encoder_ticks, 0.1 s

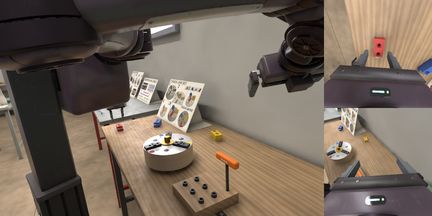R joints 91 142 -86 123 -51 43 -132, 304 -462 1133, 70 46 -55, 61 -78 12, 110. L joints 39 79 -57 83 -72 -6 -23, 396 518 857, 0 0 -100, 92 -38 0, 56. Torso joints 781. Base. Camera -198 -628 1232, 63 73 -26, 74 -67 -10
3084,3662,1072,3443,1472,2535,544,110,2491,2949,1401,2992,1231,1980,1792,56,781,0,0,2048

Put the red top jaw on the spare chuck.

3084,3661,1073,3443,1472,2535,545,110,2484,2941,1397,2983,1244,1976,1787,56,781,0,0,2048
